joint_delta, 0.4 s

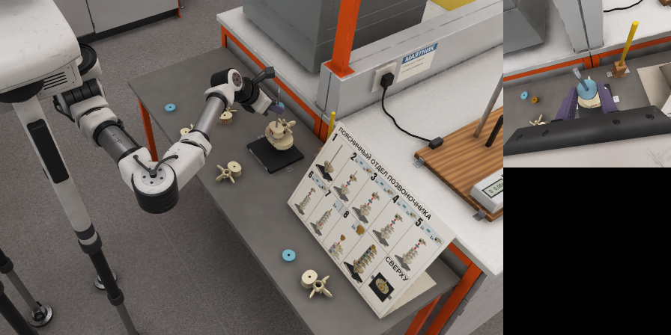R joints 90 86 -89 130 -125 59 49, 736 -157 207, 72 0 -69, -1 -100 -1, 36. Torso joints 623. Base. Camera 80 -1032 1171, 36 55 -75, 84 -54 1

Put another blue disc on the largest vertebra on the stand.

R495451425482428487499499 B500500500
